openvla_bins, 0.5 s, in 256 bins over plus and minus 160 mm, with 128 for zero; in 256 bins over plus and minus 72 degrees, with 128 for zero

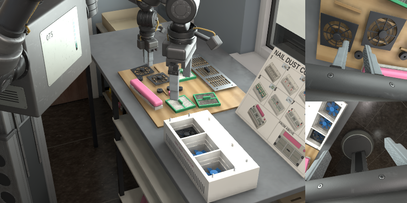R 71 -46 1091, 1 84 54, -31 52 -80, 110. L -20 -179 1952, 1 84 54, 48 47 -74, 30. Base. Camera 988, -1 -84 -54

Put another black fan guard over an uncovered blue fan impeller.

128 128 128 128 128 128 255 111 120 149 128 135 133 70 128 128 128
